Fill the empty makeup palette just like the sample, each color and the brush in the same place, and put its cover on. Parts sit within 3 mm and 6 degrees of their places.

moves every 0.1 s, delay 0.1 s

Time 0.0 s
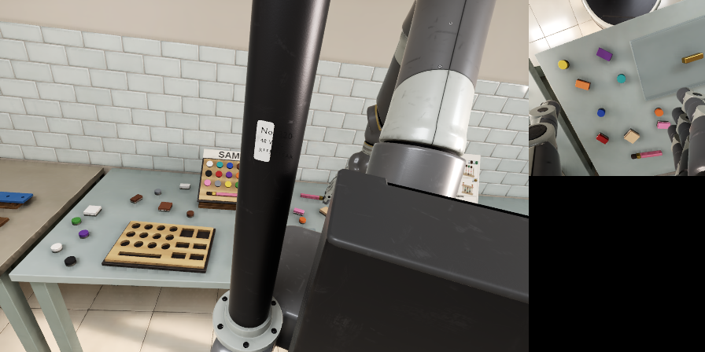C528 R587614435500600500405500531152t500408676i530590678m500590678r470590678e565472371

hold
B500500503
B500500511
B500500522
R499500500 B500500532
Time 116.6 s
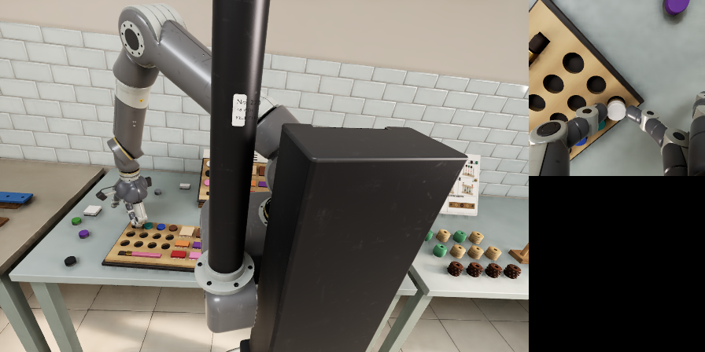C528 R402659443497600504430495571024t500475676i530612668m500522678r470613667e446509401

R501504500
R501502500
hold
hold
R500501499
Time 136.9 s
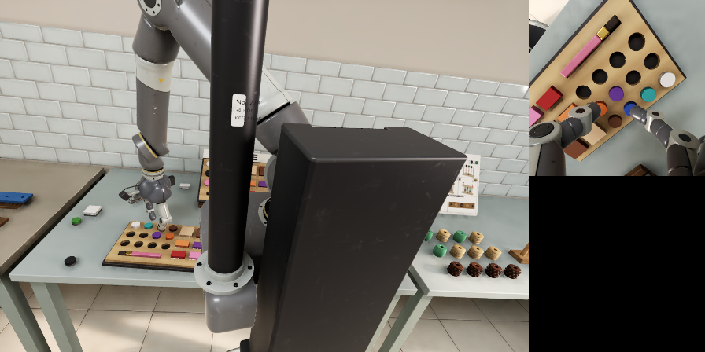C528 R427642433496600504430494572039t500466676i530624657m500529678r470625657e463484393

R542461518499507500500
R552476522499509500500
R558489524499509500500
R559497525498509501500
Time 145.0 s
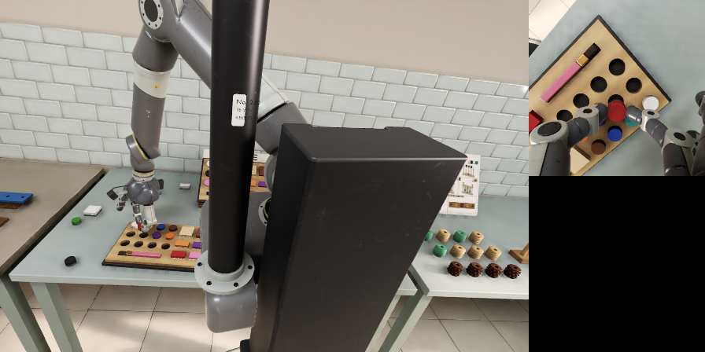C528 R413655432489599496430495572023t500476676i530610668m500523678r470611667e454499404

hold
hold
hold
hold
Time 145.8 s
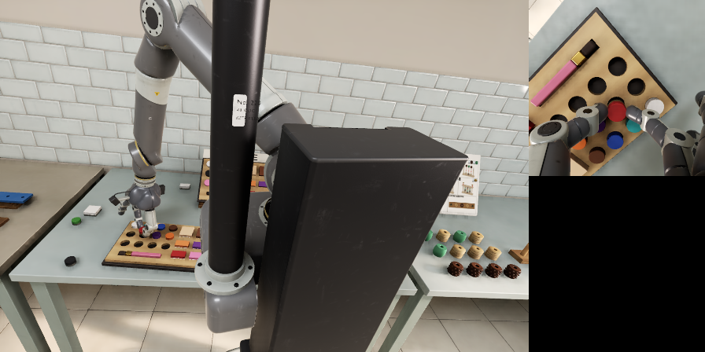C528 R413658432489599496430495572023t500476676i530610668m500523678r470611667e454501406

R500505500
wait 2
R500502501
Rt500503500m500495499
Rt500501500m500498500
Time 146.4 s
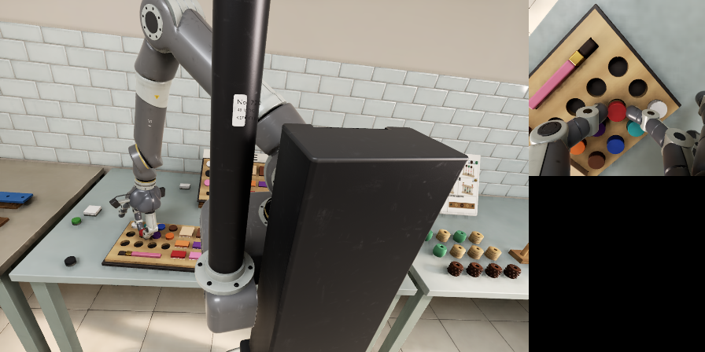C528 R413660432489599496430495572023t500476676i530610668m500523678r470611667e453502407

Rt500499500m500501500
Rt500498500m500502500
Rt500496500m500503500
Rt500495500m500504499
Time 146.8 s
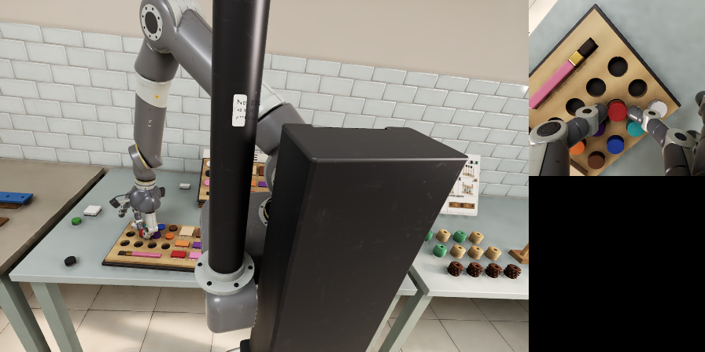C528 R413660432489599496430495572027t500475676i530610668m500525679r470611667e453502407

Rt500493500i500507495r500507495
Rt500493501i500510493r500510493
Rt500493501i500512492m500501500r500510492
Rt500493501r500507494
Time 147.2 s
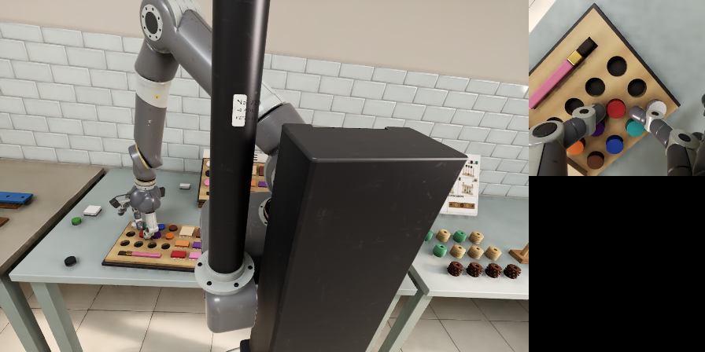C528 R413660432489599496430495572034t500471675i530619661m500528678r470619661e453502407

Ri500505496r500505496
hold
hold
R499494498t500495501m500501500
R495487495
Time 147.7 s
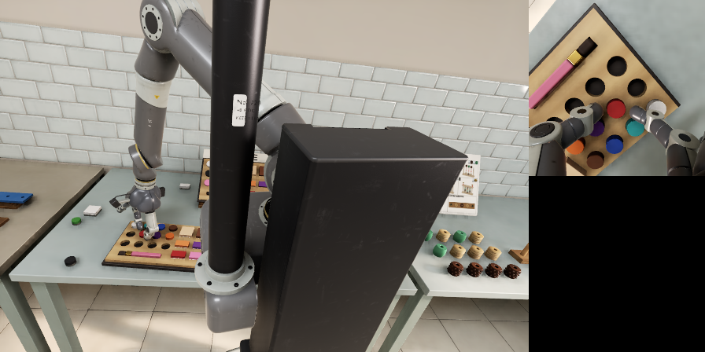C528 R413660432489599496430495572037t500468675i530624657m500528678r470625657e454501406

R481485485501500499500t500500501
R467488473502499498500t500502500
R457493467503499497500t500503500
R455497465503500497500
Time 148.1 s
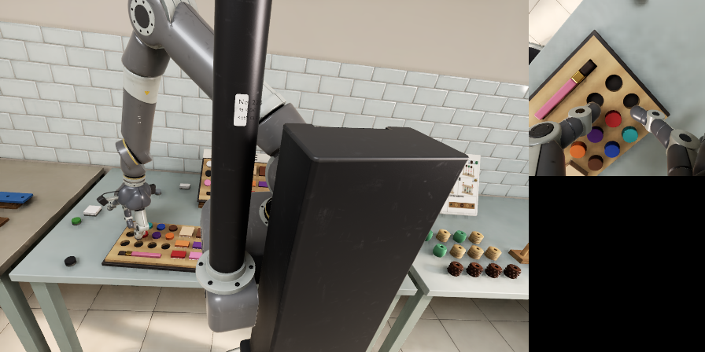C528 R403654424490599498430495571040t500466676i530624657m500529678r470624657e447501392

R455499465503500498500
R456500465503500498500
R457503466502500498500
R460506469502500498500
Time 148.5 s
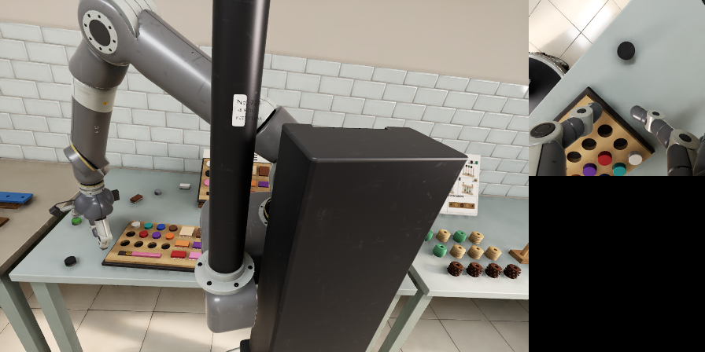C528 R383654409494600501430495571038t500468676i530624657m500529678r470624657e438509374

R469509476502500499500
R480511484
R491510493
R497507499
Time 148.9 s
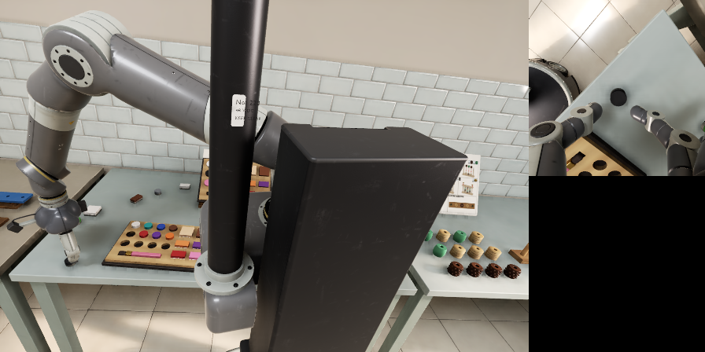C528 R371658400497600503430495571038t500468676i530624657m500529678r470624657e434517367

hold
R501501500
hold
hold
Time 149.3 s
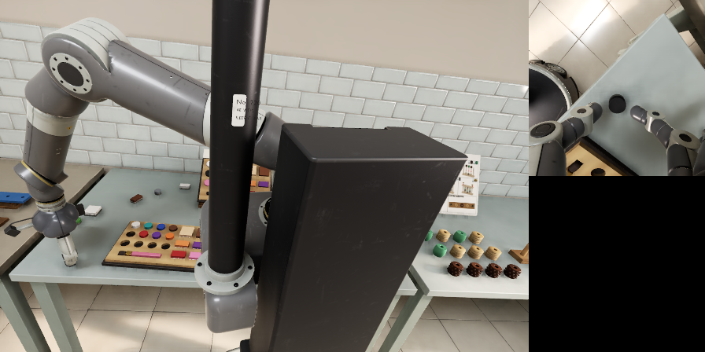C528 R371660399496600503430495571038t500468676i530624657m500529678r470624657e433518367

R500504502501499500500
R499509503
R499511502
R499510501t500505500m500496500
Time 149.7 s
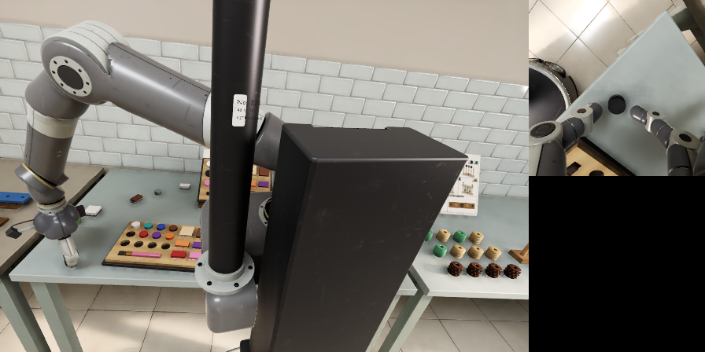C528 R371662400496600504429494570038t500468676i530624657m500529678r470624657e432520367

R500507500t500506500m500495500e498506498
Rt500506500e499503497
R500501499t500506500m500495500
R501501500t500506500m500495500
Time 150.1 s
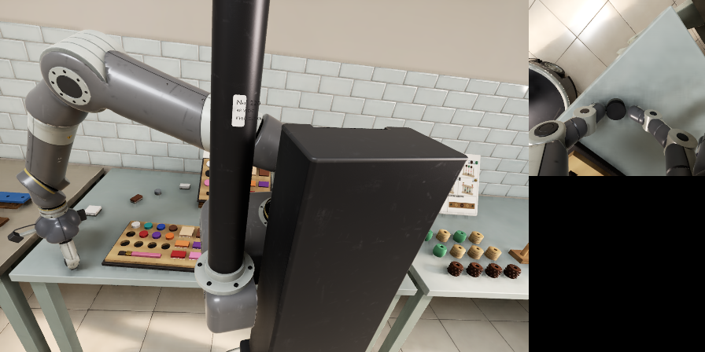C528 R370665400496600504429494571028t500473676i530624657m500525678r470624657e432522367

R501501500t500506500m500495500
Rt500502499i500499501m500497499r500499501
Rt500502498i500496504m500495498r500495504
Ri500494505r500494505
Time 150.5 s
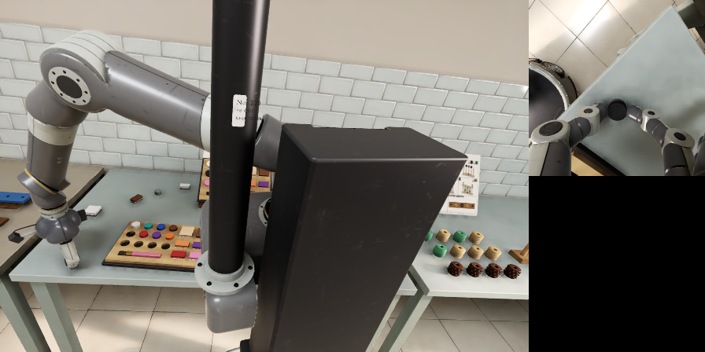C528 R371665400496600504429494570024t500476676i530624658m500524678r470624658e432522367

R500499500r500493505
R501492501i500497502m500496499r500493506
R504484504r500493505
R517481517
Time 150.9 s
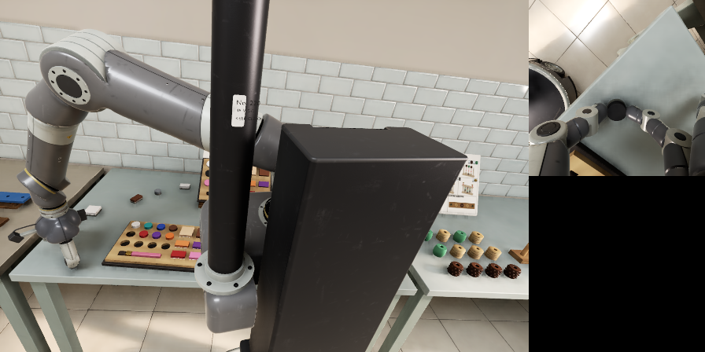C528 R371663401496600504429494570024t500475676i530614666m500523678r470616664e433519367

R531483530i500504497r500499500
R538489539r500499501
R540494541
R540498540
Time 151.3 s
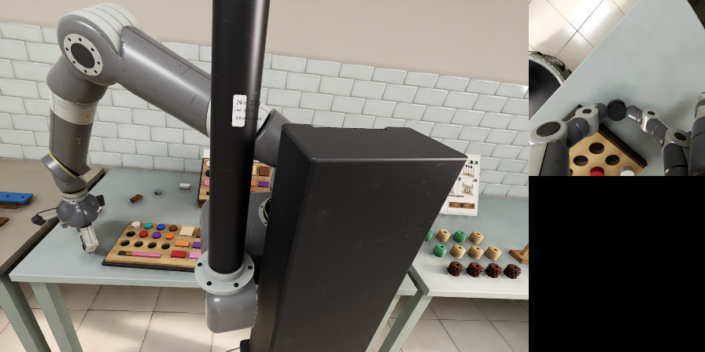C528 R384657414495600504429494570024t500475675i530614666m500523678r470612667e439509378

R538499538499501499500
R531500531
R523500522r500501499
R513499513
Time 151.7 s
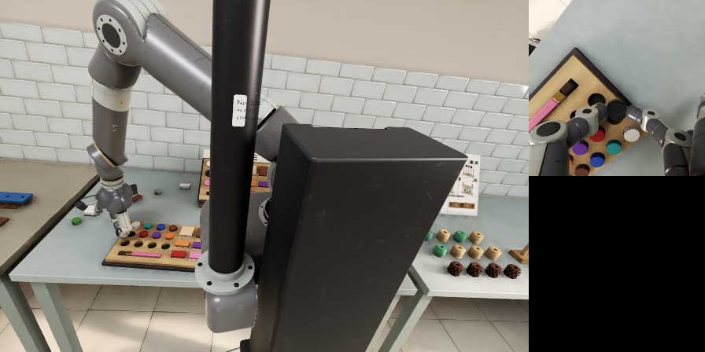C528 R399657429496600503430495571024t500475675i530615665m500523678r470611668e444505390

R507499507
Ri500501499r500499500
hold
R500500500
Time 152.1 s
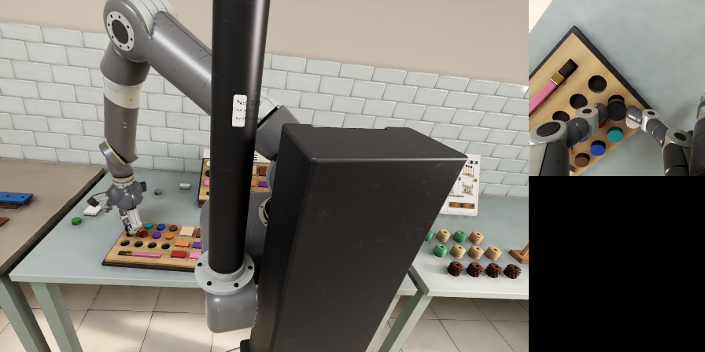C528 R402656431496600503430495571024t500475675i530614666m500523678r470611667e444505391

hold
R500501500
R500504500
R501507501
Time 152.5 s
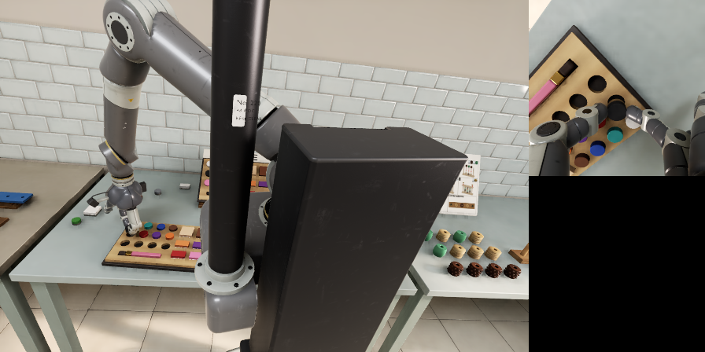C528 R402657432496600504430495571024t500475675i530613667m500523678r470610667e444505392

R501508501
R500507500
R500504500
R500502500
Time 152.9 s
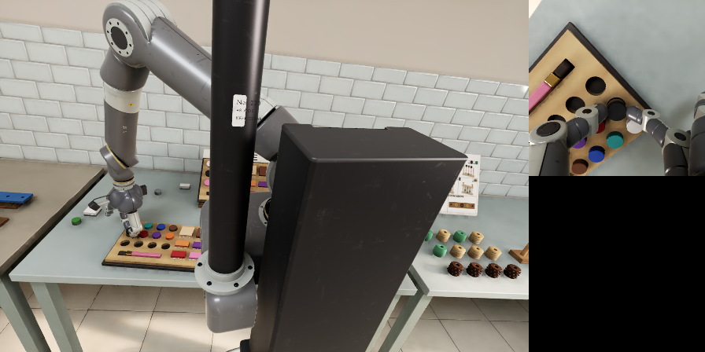C528 R402660432496600503430495571024t500475675i530613667m500523678r470610667e443508393

hold
hold
R501501500
R501501499t500502500i500503498m500497499
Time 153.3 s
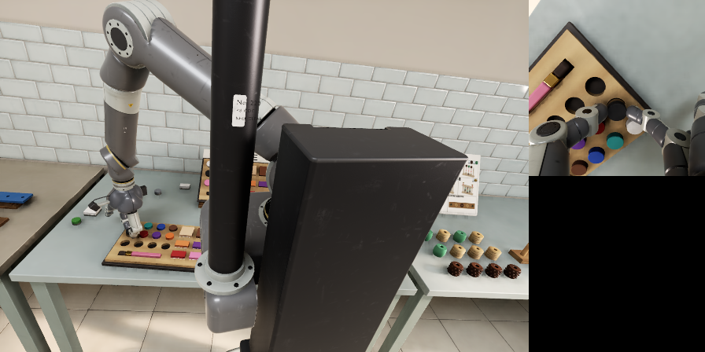C528 R402660432496600503430495571024t500476675i530613667m500523678r470610667e443508393

Rt500501500i500501499m500499499
Rt500499500i500499500m500501500
Rt500497500i500499501m500502500
Rt500495500m500503500
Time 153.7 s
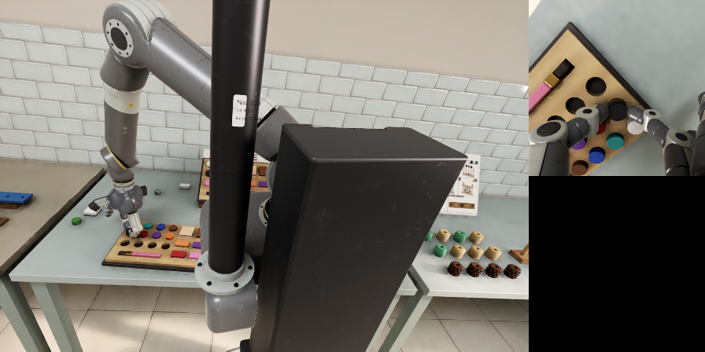C528 R402660432496600503430495571026t500476675i530612667m500525678r470610667e443508393

Rt500494501m500503500
Rt500495501
Rt500495501
Rt500495501
Rt500495501
Rt500495501
hold
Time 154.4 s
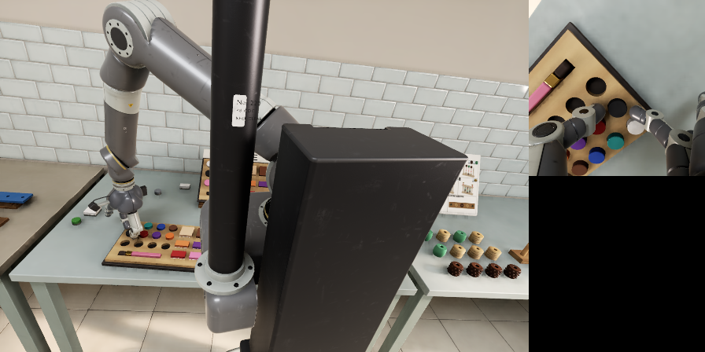C528 R402660432496600503430495571034t500470675i530613667m500528678r470610667e443508393

hold
R498493501t500494501i500505496m500502500r500506496e500496494
R493486502500501501500t500494501i500508493r500510493
R476485507499503502500t500499500i500508493r500510493
R459488512497506503500t500502500i500507494r500508494
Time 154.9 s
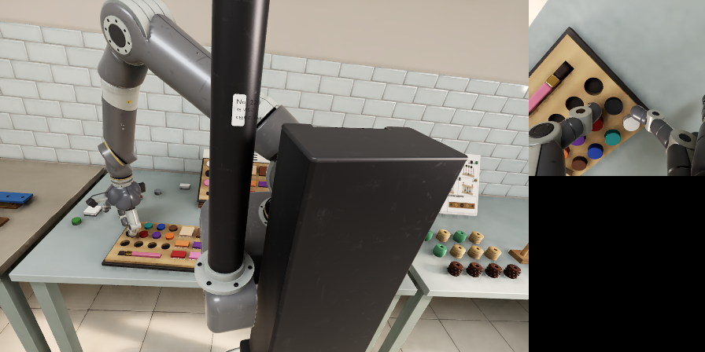C528 R398656433495600503431494572041t500466676i530619662m500530678r470619662e443507391

R448493515496507504500i500505496r500505496
R444497516496508505500
R444499516496508506500i500502499r500501499
R445501516496508506500r500501499
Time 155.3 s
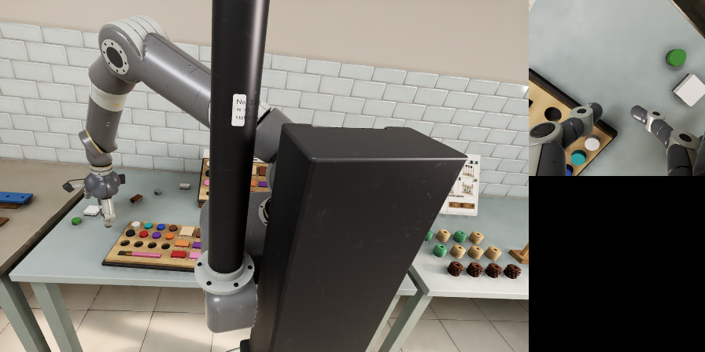C528 R374654440489599498441495580039t500468676i530624657m500530678r470624658e438519395

R446503516496508506500
R450506515497507506500
R462509512498505506500i500501499
R475512508499504505500
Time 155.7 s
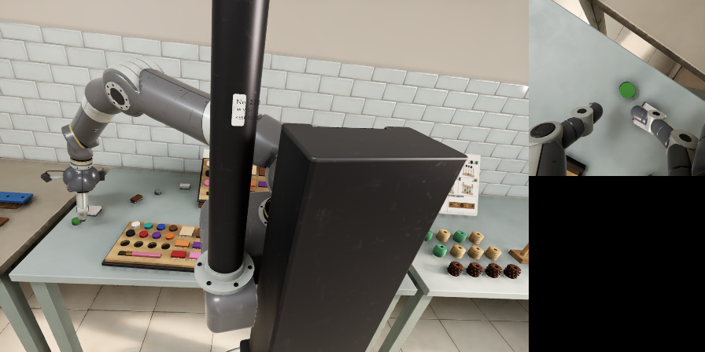C528 R353656446482598494449496586038t500468676i530624658m500530678r470624657e435537401

R487510504
R496507502i500502498
hold
hold
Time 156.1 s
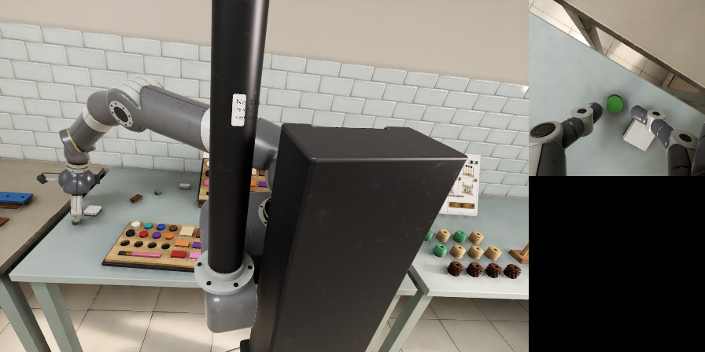C528 R349660447480598494451495587038t500468676i530623659m500530678r470624657e434543402

R500500501
hold
R500501500
R499504497
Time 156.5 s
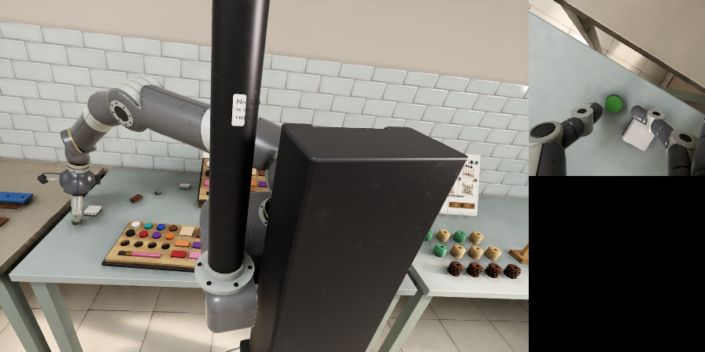C528 R349660447479598494451495587038t500468676i530623659m500530678r470624657e434543402

R497508495
R497511496
R500512499t500504500i500502498m500495500
R501508500t500505500m500494500
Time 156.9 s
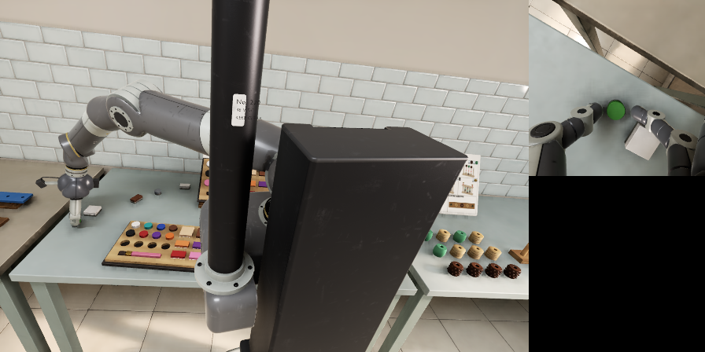C528 R348664445480598494451495587037t500469676i530623659m500529678r470624657e434547402

R500503501t500505500
R500502500t500505500m500494500
Rt500505500m500494500
Rt500505500m500494500
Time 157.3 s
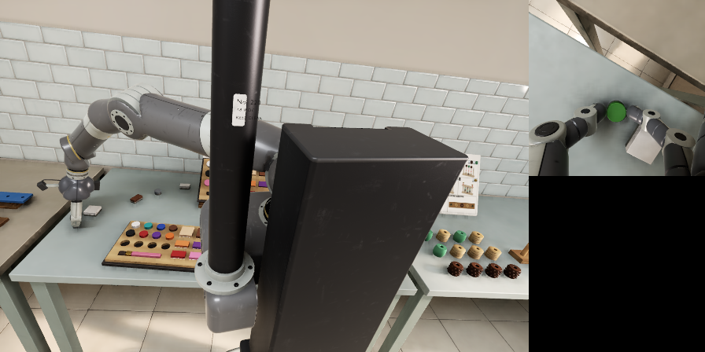C528 R348665445479598494451495587025t500474676i530622659m500523679r470624657e434548402

Rt500502499i500502498m500496498r500499501
Rt500502499i500499501m500495498r500496504
Ri500498502r500494505
R500500500i500497502
R501494500i500497502r500497502
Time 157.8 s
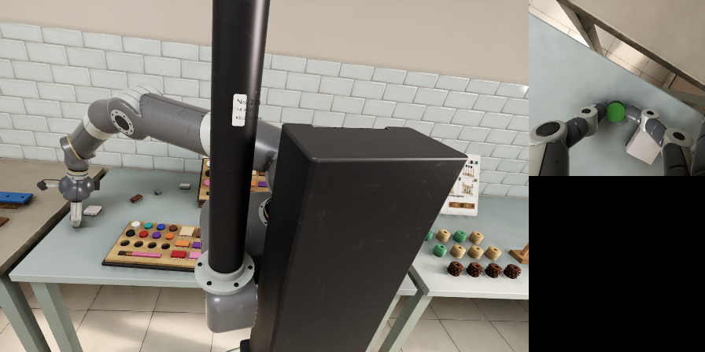C528 R348665445479598494451495587024t500474676i530620661m500522678r470619662e434548402

R504485499
R515477496t500503499i500495504r500502498
R529475492i500494504e506450491
R541481489
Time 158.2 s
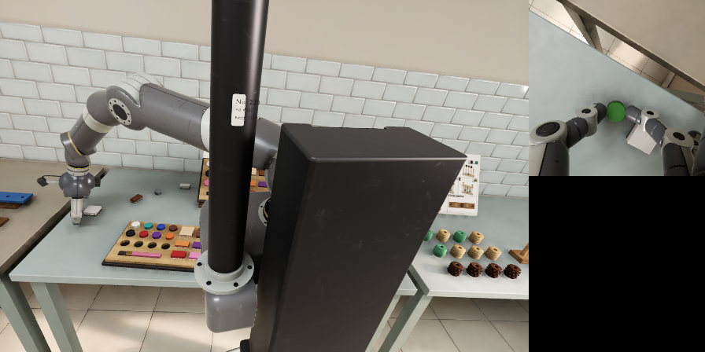C528 R353658444479598495451494587024t500474676i530615665m500522678r470612667e435533400

R549489487
R553495485i500499501
R555498484
R556500485
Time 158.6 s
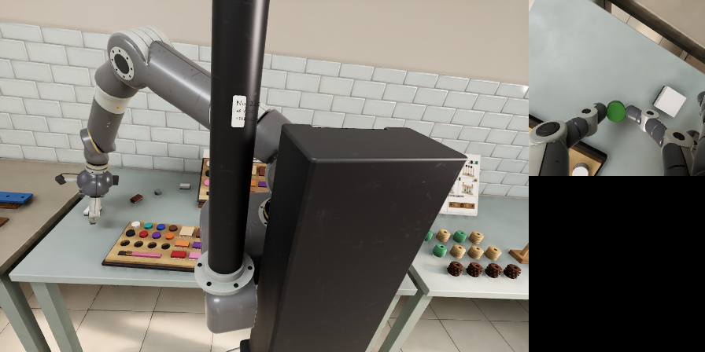C528 R374654438478597495451494587024t500474676i530612667m500522678r470611668e444512400

R556501485
R556500485
R556500485
R556500485
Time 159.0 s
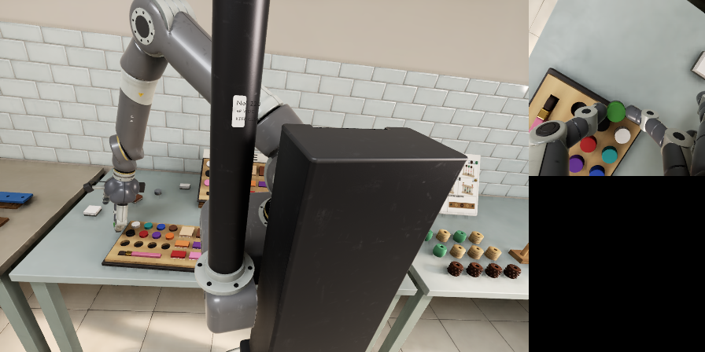C528 R399654431478598495451494587024t500474676i530611668m500522678r470611668e455500406

R555501485
R554501485
R553501485
R545503488
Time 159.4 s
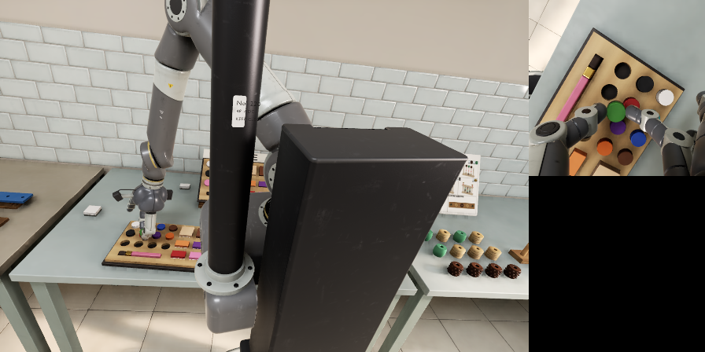C528 R423654424479598495451494587024t500474676i530611668m500522678r470611668e470493417

R534505491
R520506494
R508505497
R502504499499500499500
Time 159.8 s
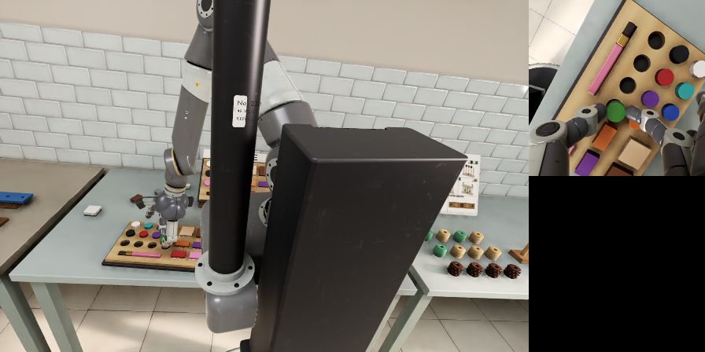C528 R435656421479598495451494587024t500474676i530611668m500522678r470611668e477494424

hold
hold
hold
R500502501
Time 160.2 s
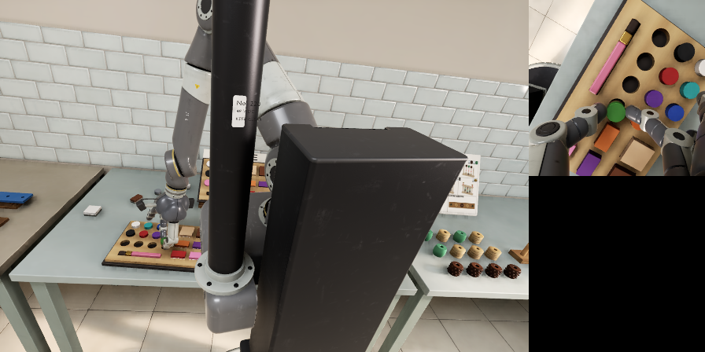C528 R435657420480598494451495587024t500474676i530611668m500522678r470611668e477494424

R500506502
R500507502
R500507501
R500504500
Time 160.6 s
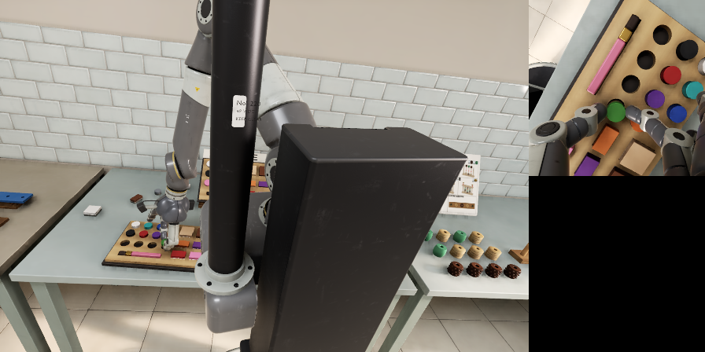C528 R435660421480598494451495587024t500474676i530611668m500522678r470611668e476497426

R500502500
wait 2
R500501500
R500502500t500502500m500497499r500505497
Rt500501500m500499500r500502499
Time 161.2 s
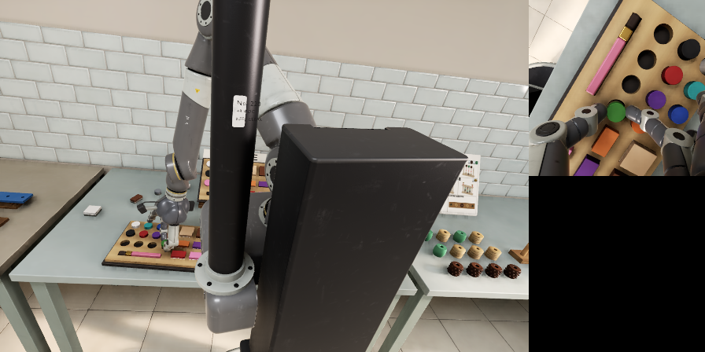C528 R435660421480598494451495587024t500475676i530611668m500522678r470612668e476497427

Rt500499500m500501500r500499500
Rt500497500m500502500
Rt500496500m500503499r500497502
R500501500t500494500m500504499r500497502
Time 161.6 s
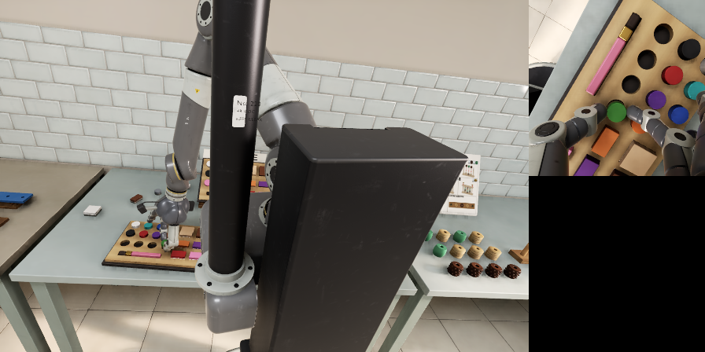C528 R435660421480598494451495587027t500474675i530611668m500524678r470611668e476497427

Rm500503500
Rt500494501r500498502
Rt500495501
Rt500495501
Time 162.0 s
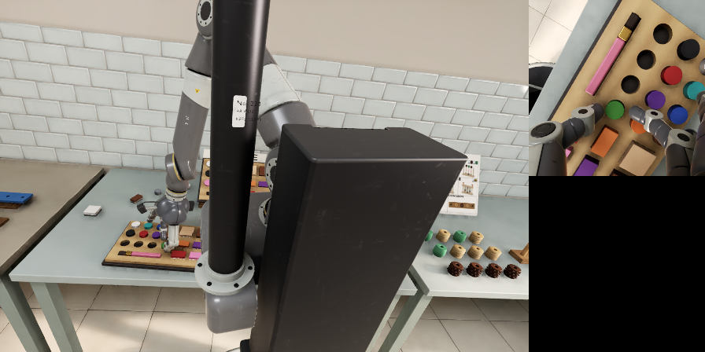C528 R435660421480598494451495587034t500470675i530611668m500527678r470609670e476497427

Rr500502498
Rt500495501r500503498
Rr500503498
R501500499t500494502i500504497m500503500r500505497
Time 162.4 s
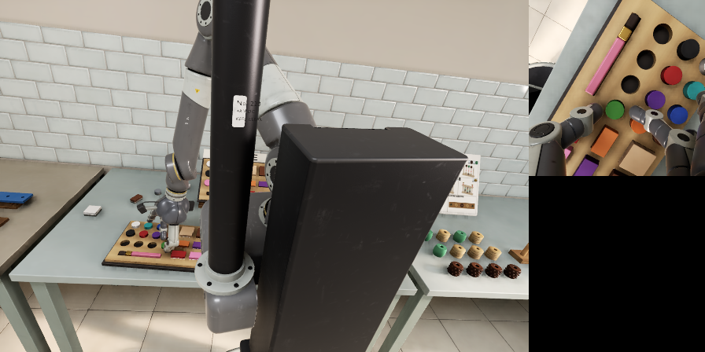C528 R435660421480598494451495587036t500468675i530611668m500527678r470611668e476497427

R503493500i500509494r500508494
R509487504i500510492m500502500r500510492
R526486512501499500500t500502500i500509493r500509492
R545489520501498499500t500504499
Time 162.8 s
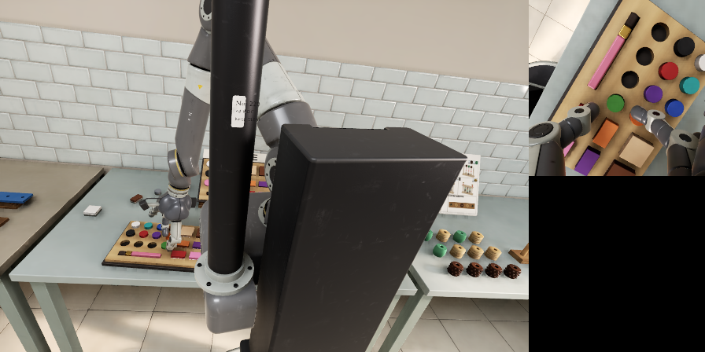C528 R441656423480598495451495587043t500464677i530621660m500530678r470620661e481493426

R555494525501498499500i500503497r500505496
R558498525500498498500i500501499r500505496
R558499523500498498500i500502498
R558500522501498498500r500504496
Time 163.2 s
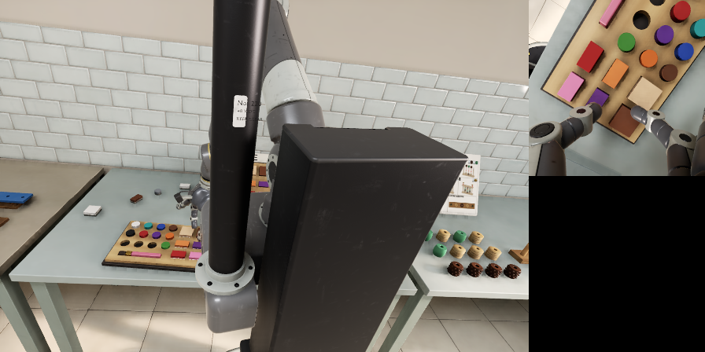C528 R466654434482598495448495585039t500467676i530622660m500530678r470623659e500490433

R560500522501498498500r500502498
R561500520501498498500
R560500518501498498500
R561500516501498498500
